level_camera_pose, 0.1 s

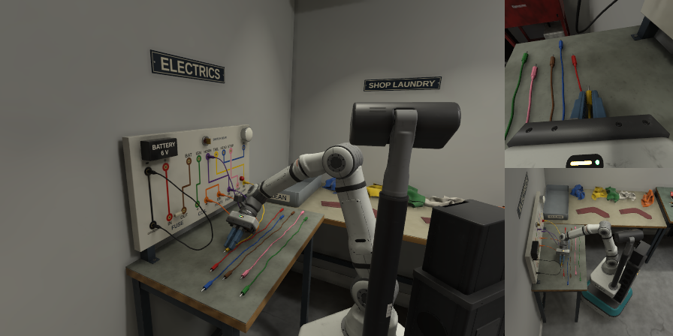R -78 474 821, -45 63 -63, -82 -1 58, 11. Base. Camera 492, 0 23 97, 100 0 0
R480618455455563437418499558011 B500500500

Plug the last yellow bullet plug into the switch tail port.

R480619455455563437418499558000
